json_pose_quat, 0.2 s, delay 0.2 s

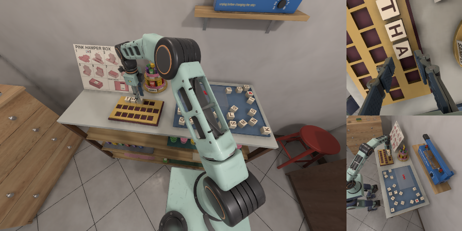R 504 424 902, 1 0 -100, 100 -8 1, 43. Base. Camera -7 144 1431, 59 7 -81, 12 -99 0
{"arm": {"position": [0.504, 0.424, 0.902], "rotation": [0.002, 0.736, 0.676, 0.002], "gripper": 0.043}, "base": [0.000, 0.000, 0.000]}

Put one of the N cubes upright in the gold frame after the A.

{"arm": {"position": [0.493, 0.325, 0.905], "rotation": [0.001, 0.829, 0.559, 0.000]}}
